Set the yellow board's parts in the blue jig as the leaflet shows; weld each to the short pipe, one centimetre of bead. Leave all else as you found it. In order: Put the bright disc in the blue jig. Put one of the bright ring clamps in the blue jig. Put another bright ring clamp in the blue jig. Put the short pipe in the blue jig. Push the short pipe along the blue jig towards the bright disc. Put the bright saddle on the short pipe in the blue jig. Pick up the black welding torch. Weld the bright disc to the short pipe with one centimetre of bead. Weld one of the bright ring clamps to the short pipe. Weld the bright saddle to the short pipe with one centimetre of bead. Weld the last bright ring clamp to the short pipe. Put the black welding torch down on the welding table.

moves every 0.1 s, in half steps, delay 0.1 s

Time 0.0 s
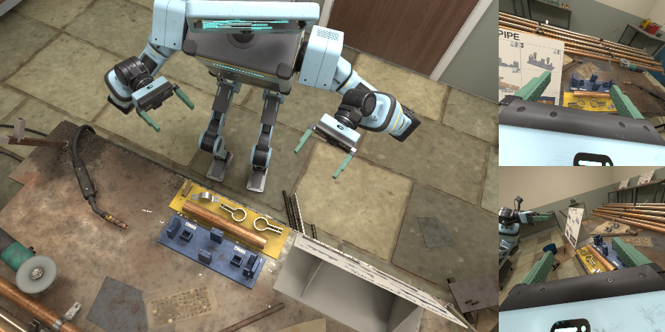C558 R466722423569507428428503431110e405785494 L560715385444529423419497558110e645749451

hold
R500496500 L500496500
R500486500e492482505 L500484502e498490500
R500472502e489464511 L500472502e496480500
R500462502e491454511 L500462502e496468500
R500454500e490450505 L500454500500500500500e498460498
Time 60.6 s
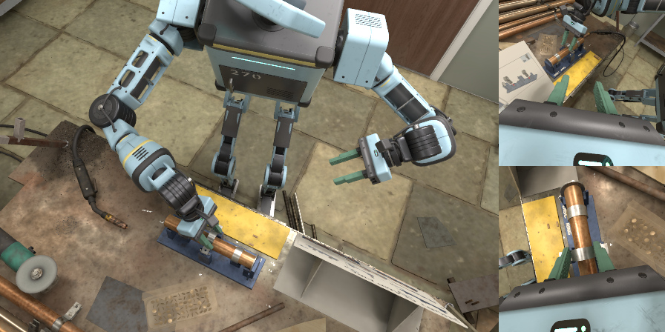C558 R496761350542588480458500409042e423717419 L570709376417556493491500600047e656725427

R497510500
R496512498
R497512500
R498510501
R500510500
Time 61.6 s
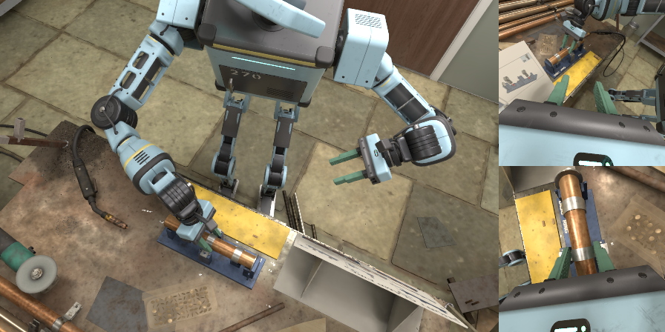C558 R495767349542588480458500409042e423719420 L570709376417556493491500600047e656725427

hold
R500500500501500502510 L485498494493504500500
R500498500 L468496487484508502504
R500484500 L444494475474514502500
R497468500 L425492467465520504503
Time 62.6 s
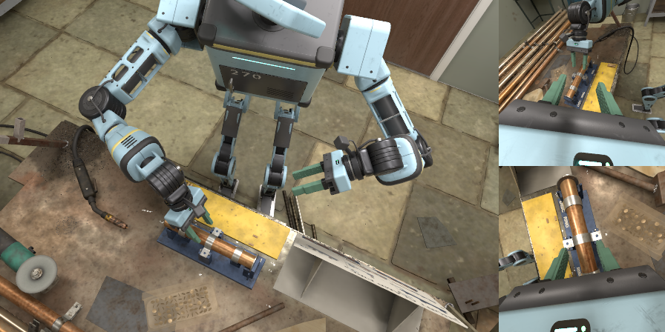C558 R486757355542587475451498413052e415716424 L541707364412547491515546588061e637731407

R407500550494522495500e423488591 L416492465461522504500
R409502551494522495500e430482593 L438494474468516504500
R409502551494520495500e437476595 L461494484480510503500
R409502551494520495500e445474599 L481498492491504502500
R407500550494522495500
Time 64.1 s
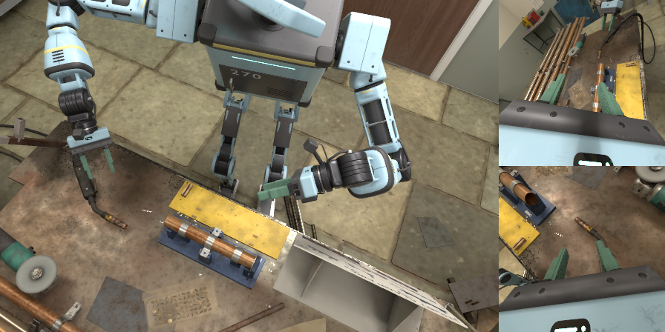C558 R409758397527573437409497459052e384681497 L523705357410542492526569568061e620732397

R411504547495520496500e513484550
R422508543495518496500
R436520535496514495500
R454534525498510497500
R472544516499506498500
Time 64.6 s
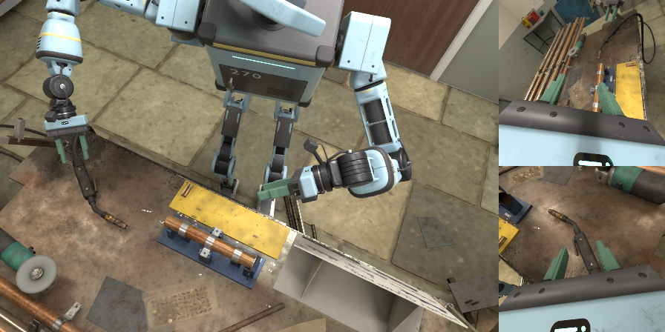C558 R387761409518569430403500474052e387677508 L523705357410542492526569568061e620732397

R484550509500504500500
R492544503
R498534501
R500522500
R500510500
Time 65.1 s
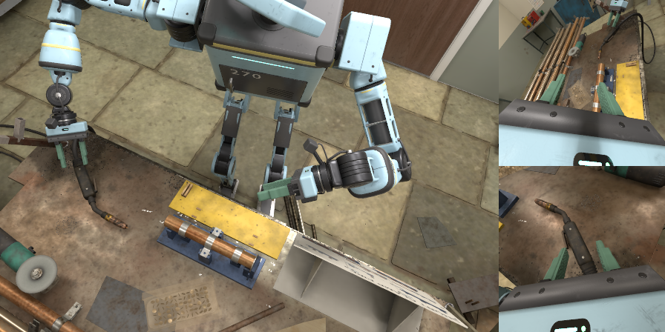C558 R384772411517569429403500477052e386683506 L523705357410542492526569568061e620732397

hold
hold
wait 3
R503512498500500500507
R507522492500500500516
R508532487 L500500500
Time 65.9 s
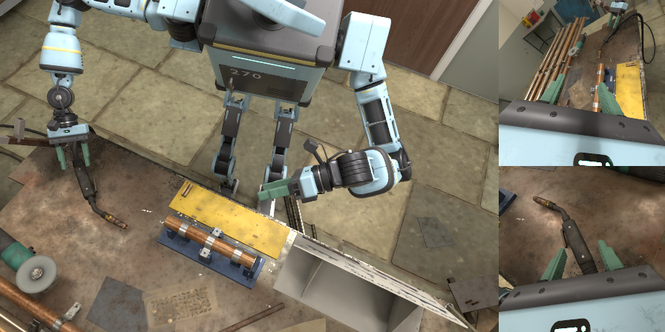C558 R385775410517569429403500477068e386685504 L523705357410542492526569568061e620732397

R509540486499500498504
R509538488
R505532494
R503526498
R500520500
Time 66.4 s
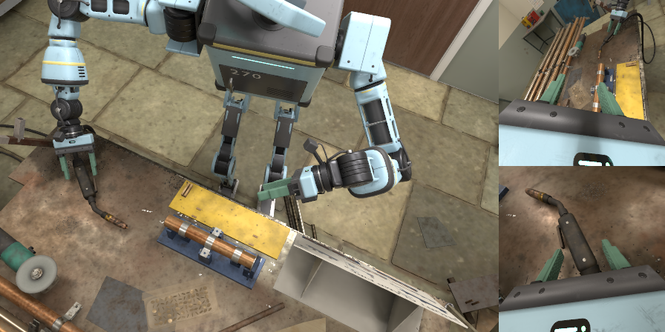C558 R386784408517568429403501477072e385689498 L523705357410542492526569568061e620732397

R500510500
R500504500
hold
R500500500500500500460
R500500500500500500460
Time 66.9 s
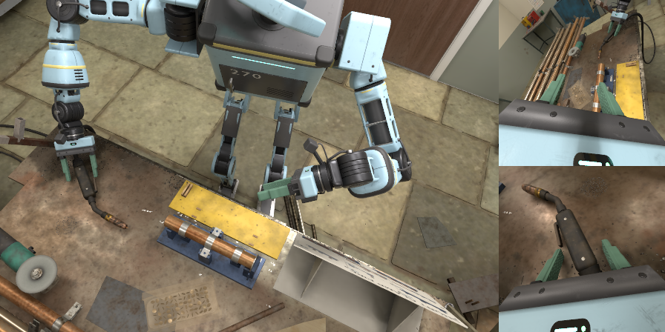C558 R386786407517568429403501477072e384690496 L523705357410542492526569568061e620732397

R500500500500500500460
R500500500500500500460
R497500500500502500490
R502500499500500500490
R502500499500500500490
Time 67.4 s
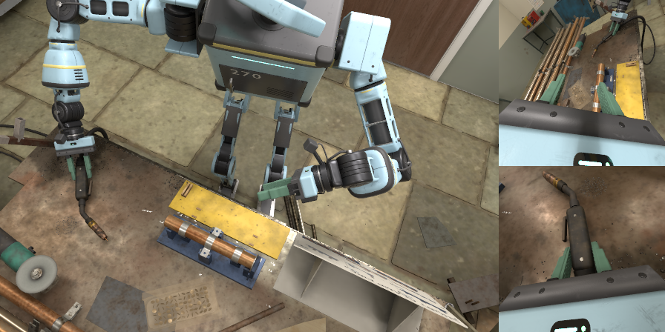C558 R386786408517568429403500477036e384690496 L523705357410542492526569568061e620732397

R502500499500500500490
hold
hold
hold
hold
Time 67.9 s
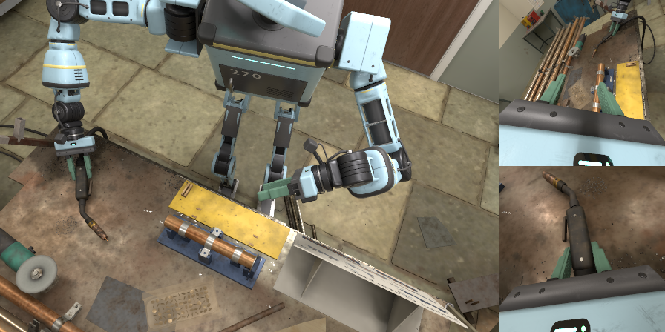C558 R386786408517568429403500478036e384690496 L523705357410542492526569568061e620732397

hold
hold
hold
hold
hold
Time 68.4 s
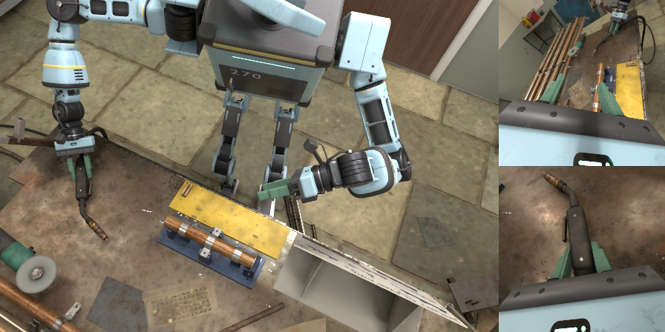C558 R386786408517568429403500478036e384690496 L523705357410542492526569568061e620732397

hold
hold
hold
R500482500
R502464499
R505448496498498501500
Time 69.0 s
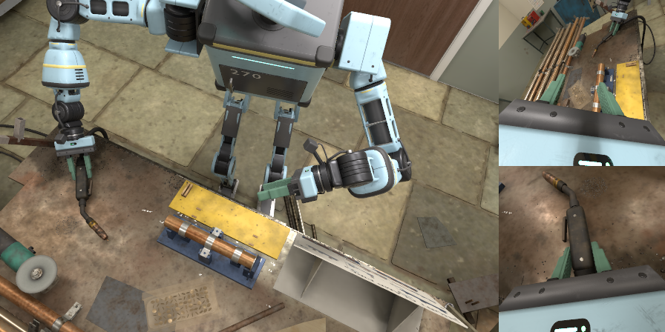C558 R387785408517569430403500477036e384690497 L523705357410542492526569568061e620732397

R509438496
R512434493497498502500
R518442487496496505500
R522458483498496507500
R525468484498496507500
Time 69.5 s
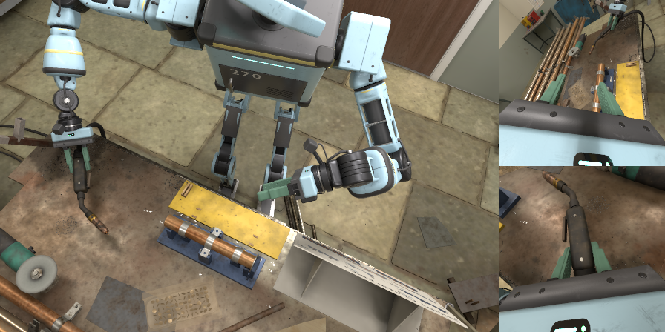C558 R389771406516569430403497475036e385683503 L523705357410542492526569568061e620732397

R527470482496494505500
R527470482496494505500
R528472484498494507500
R526476485498494507500e498490491 Le500502500
R525478484496496505500
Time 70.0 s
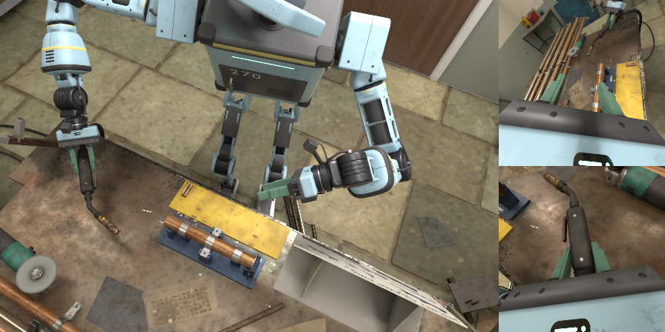C558 R397765402516570430406490468036e385677499 L523705357410542492526569568061e620732397

R526478485496496505500
R526480488496496505500
R523482488498496504500
R522484489499496506500
R524482489498494507500
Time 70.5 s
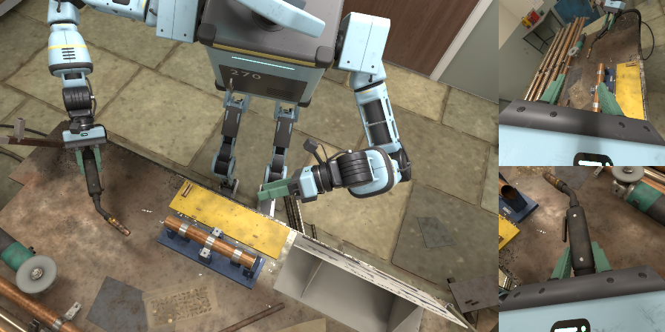C558 R403760398515570430408484465036e385679500 L523705357410542492526569568061e620732397

R540472480497490510500
R565456466496486518500
R580444457494482522500
R585440453494480522500
R585442453495480524500
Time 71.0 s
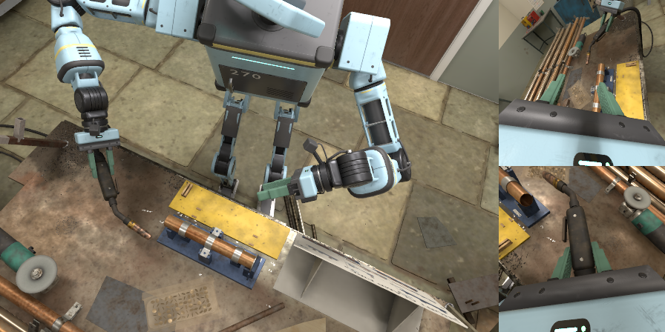C558 R416752391513570430415471456036e384683496 L523705357410542492526569568061e620732397

R582444453494480525500
R582446453494478525500
R584448452494476525500
R584448452495478526500
R584448452495478526500
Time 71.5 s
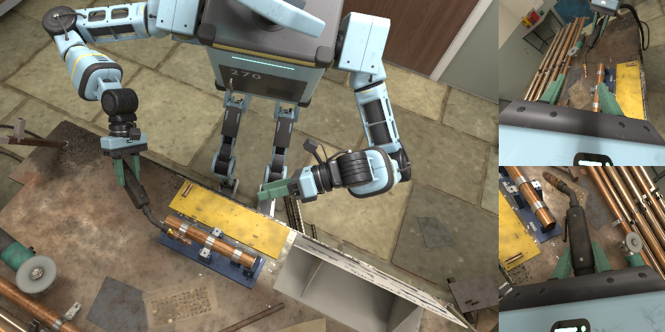C558 R439738378509571430435451442036e384697476 L523705357410542492526569568061e620732397

R584448449495476526500 L494504499
R583448450495476526500 L484512499
R578458457495480524500e547502397 L476520498
R568472464494484519500e545492416 L473526498
R558492474497488512500e537492437 L470526497498500501500
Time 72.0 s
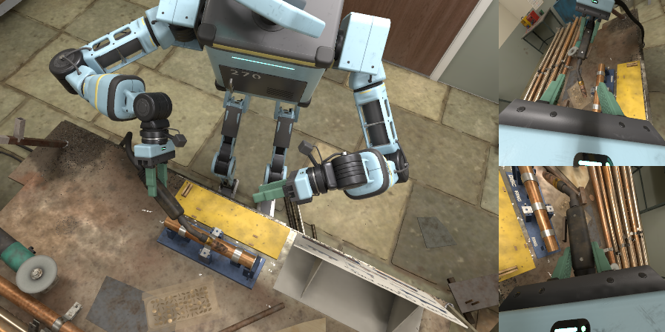C558 R461725364505570429463435433036e395705444 L520707357410542492526569568061e618733397

R551508481499492508500 L469526498
R542516489498494504500 L469526498
R531518494 L469526498
R519514498500498500500 L469526498
R509504498 L469526498
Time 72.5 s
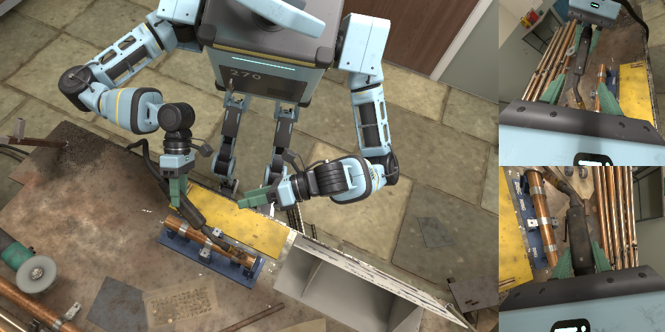C558 R473728359505569428473431433036e403707432 L511715356410542492526569567061e612737397

R503498500 L473524498
L479520498
L484512499
L493506500
hold
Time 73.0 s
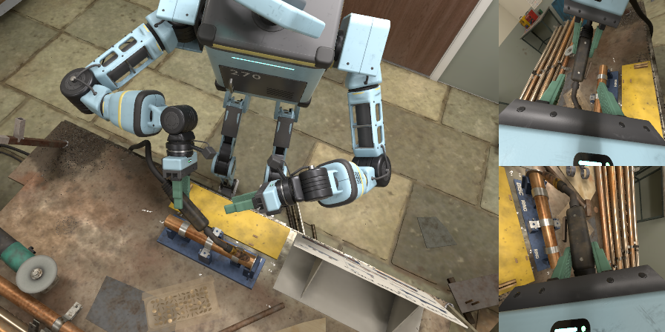C558 R474729359505569428473432432036e404707431 L504721355410542492526569567061e607739398

L500500500
L500500500
hold
hold
hold
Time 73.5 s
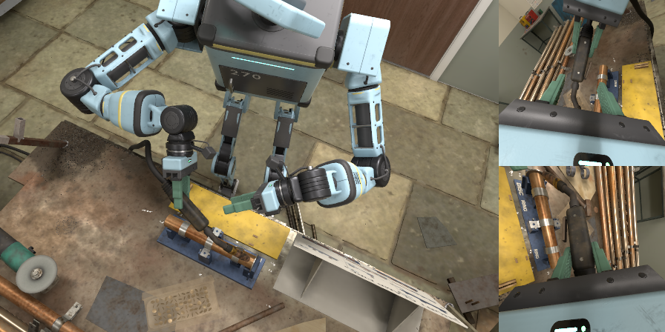C558 R474729359505569428473432432036e404707431 L504721355410542492526569567061e607739398

hold
R503498500 L498500501
R503500500 L489508498
R506502501 L475518496
R506502501498498501500 L456530495e462512503
R506504501 L442540493e452514506
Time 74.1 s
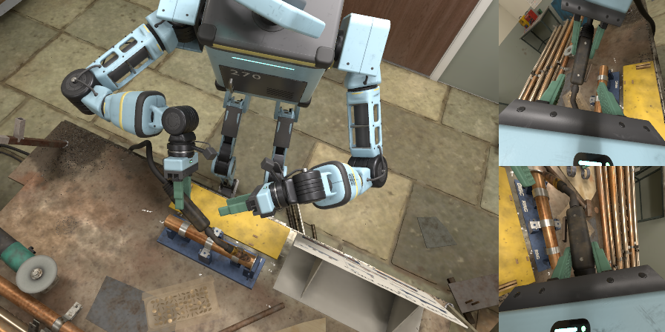C558 R475730359505569428473432432036e405708431 L500724355410542492526569567061e605740398

R506504501 L442540493e455512504
R506504501501498502500 L451534495e461508502
R506504501500498503500 L462524496
R507500500 L472514496
R506500501 L479512498
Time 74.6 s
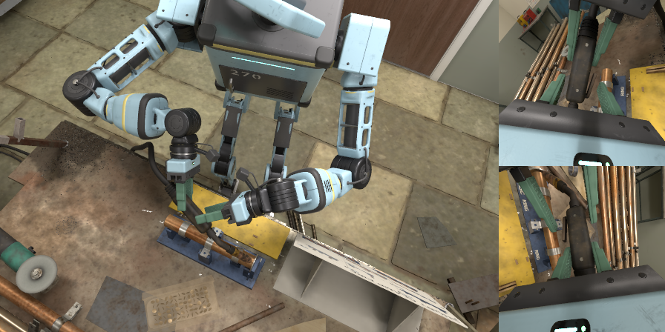C558 R477732359504569428475431432036e406709430 L487733353410542492526569567061e594742399

L482508499
L490504500
L497500500
hold
L500500500500500500480
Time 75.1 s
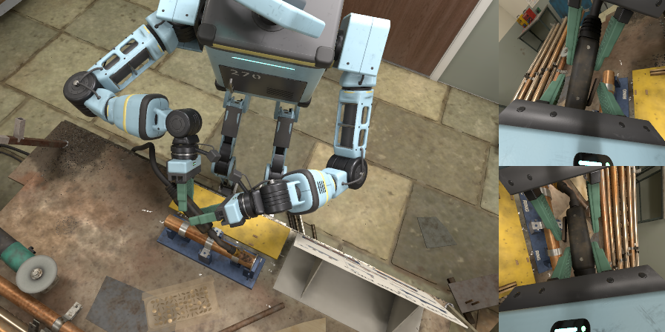C558 R477732359504569428475431432036e406709430 L483735353410542492526569567061e591742398

hold
hold
L501500502
hold
R501496502
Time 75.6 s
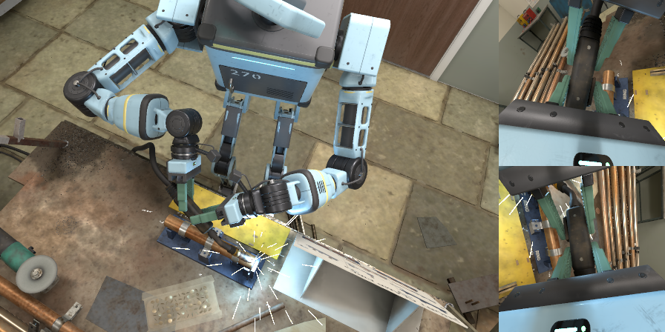C558 R477732359504569428475431432036e406709430 L483735353410542492526569567044e591742398

L502500503
R502496503
L502498503
R500496503 L502498503
R500496503
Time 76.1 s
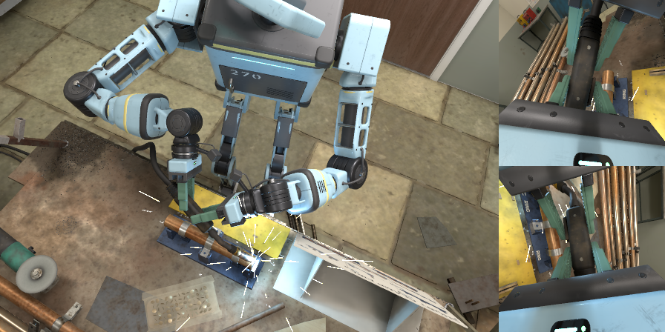C558 R477732359505569428475431432036e406709430 L484735353410542491526569567044e591743399

R501496504 L502500503
hold
R502496503 L504500502
L502500503
R501496504 L502500503
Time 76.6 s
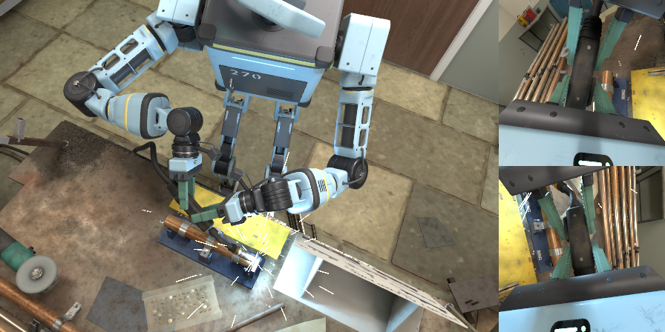C558 R478732360505569428475431432036e406709430 L484735354410542492526569567044e591743399

L502500503
R502496503 L502500503
L502500503
R501498504 L502500503
L502500503
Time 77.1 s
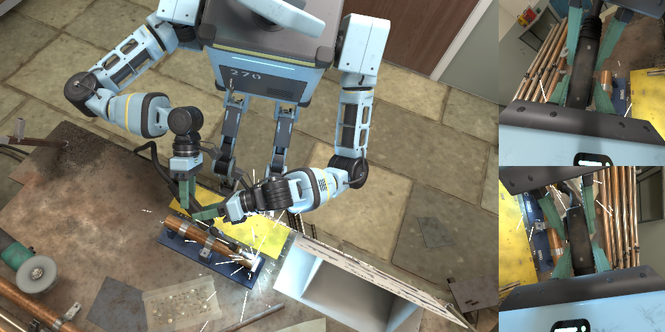C558 R478732361505569428475431432036e406709430 L484735355410542491526569567044e592743399

L502500503
R501496502
L502500503
R500496503
R500496503
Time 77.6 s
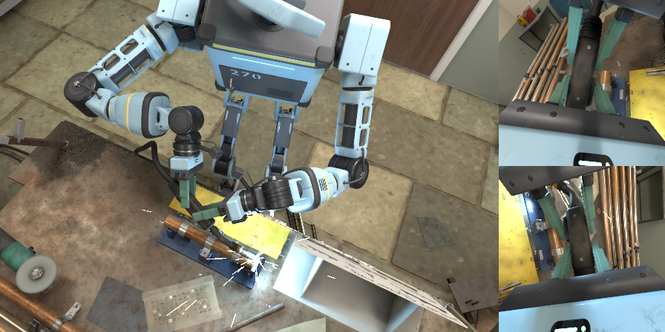C558 R478732361505569428475431432036e406709430 L485735355410542491526569567044e592743399

hold
hold
hold
hold
L501500502500500500519
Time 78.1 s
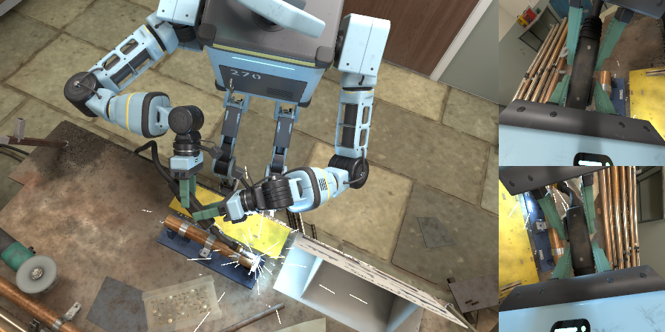C558 R478732362505569428475431432036e406709430 L484735355410542492526569567044e592744400

hold
R501498502
hold
R501496502 L500498500
R492488503 L498488504
R479478506 L495476506
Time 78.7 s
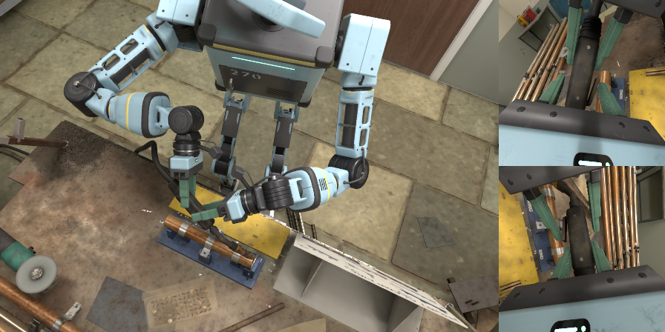C558 R478732362504569428475431432036e406709430 L485735355410542491526569567063e592744400

R466478508 L488470514
R454486512 L481470522
R444490515 L481478522
R442494516 L485486516
R458498511 L490490510
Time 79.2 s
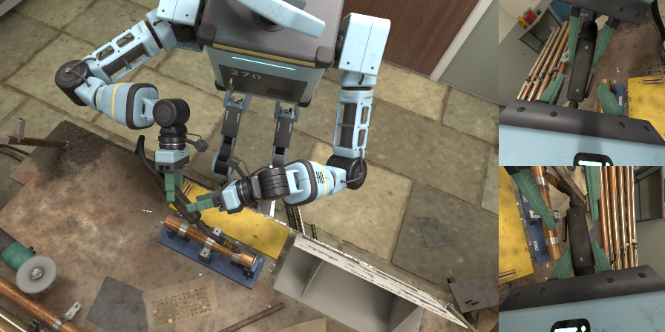C558 R468729364505569428475431432036e398706439 L481728359410542492526569567063e590742398

R478502507 L495494506
R490504503
hold
hold
hold
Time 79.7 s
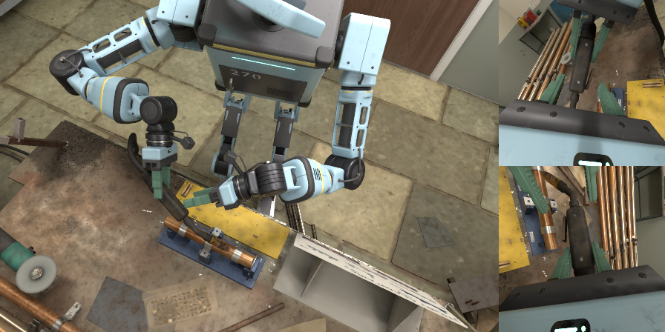C558 R461730366504569428475431432036e394705446 L480727361410542492526569567063e588742398

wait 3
R503500500 L493510498
R506502501 L485520496
R508504501 L478526497
R508502501498498501500 L472528496
R508502501 L473522498499500498500
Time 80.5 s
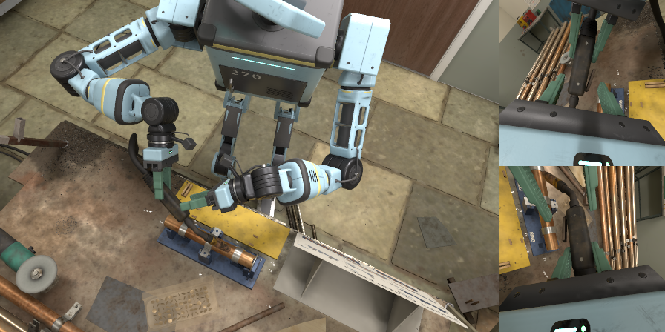C558 R462731366504569428475431432036e395706445 L477731360410542492526569567063e586742398

R507502500 L478514497
L479508498
L483506500
L492504499
L497500500
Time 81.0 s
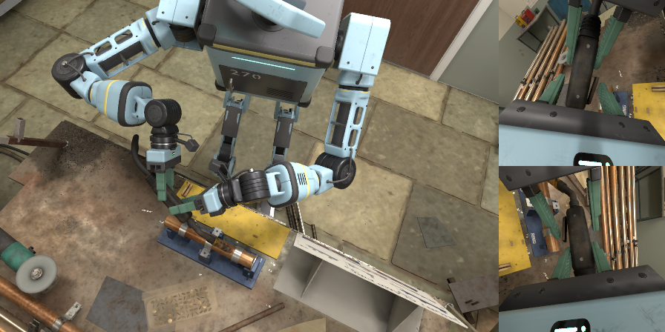C558 R463732366504569428475430432036e396707444 L470735359410543492526569567063e581742399

hold
L500500500500500500479
hold
hold
R500496500498500501500 L501500502
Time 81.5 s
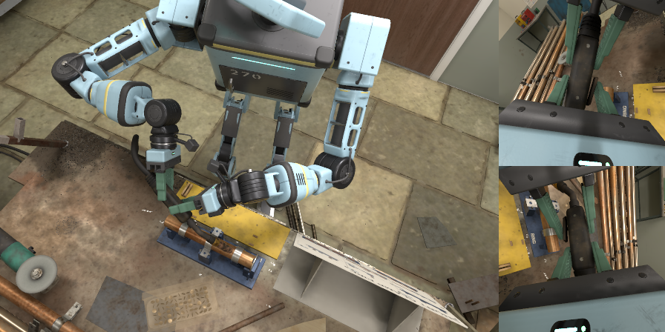C558 R463732366504569428475431432036e396707444 L470735359410543491526569567044e581742399

hold
R501496502 L501500502500500500497
L502498503
R502496503
L502500503
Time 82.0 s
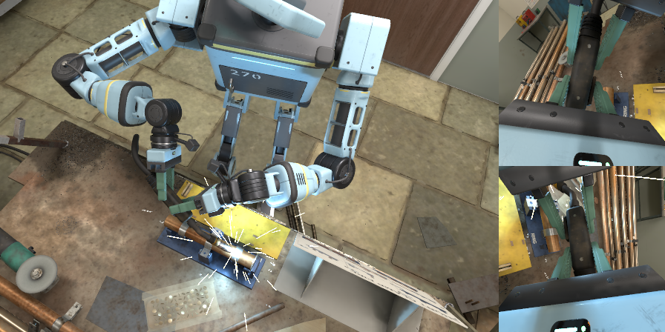C558 R464732366504569427475430433036e396707444 L470735359410542491526569567044e581742399

R501496502 L502500503
R500496503 L501500504
R501494504 L501498504
L502500503
R501496502 L502500503
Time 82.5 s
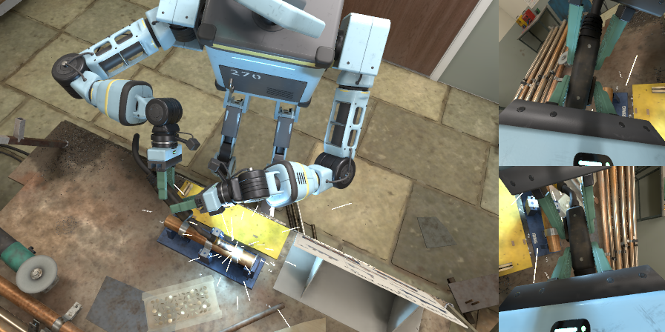C558 R464731367504569427475430433036e396707444 L470735360410542491526569567044e581742399

R501496502 L502500503
R502496503 L502500503
L502500503
R501498502 L502502503
R500496503 L501500504
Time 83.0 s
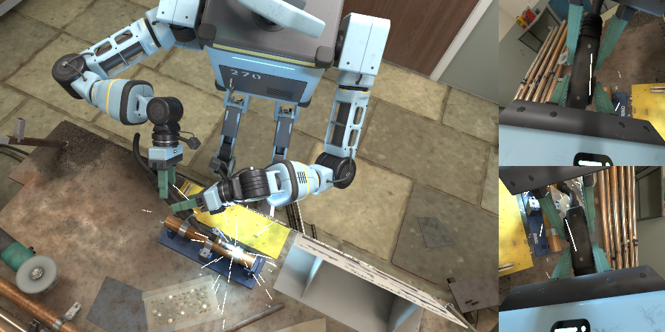C558 R464731367504569427475430433036e396707444 L471735361410542491526569567044e582743399

R501496504 L501500504
L501500504
R501498502 L502502503
R501498502
R501496502 L502500503
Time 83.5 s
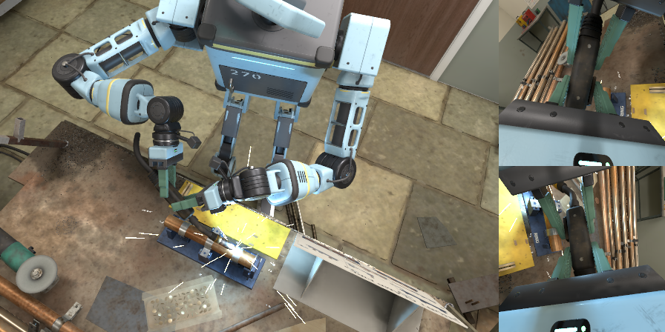C558 R464732368504569428475430433036e396707444 L471735361410542491526569567044e582743400

R501496502
hold
L501500502
hold
hold
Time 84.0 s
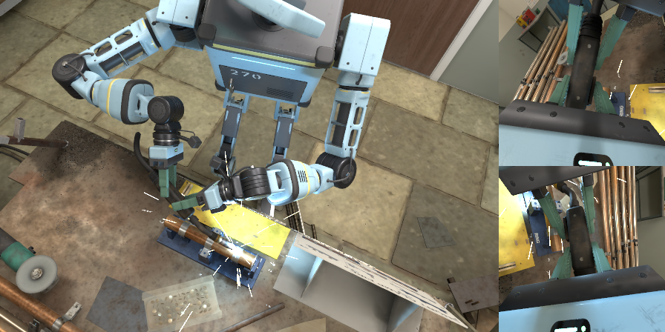C558 R465732368504569428475430433036e396707444 L471735362410542491526569567044e583743400

hold
R500496500 L501500502502500499518
Le496504505
hold
hold
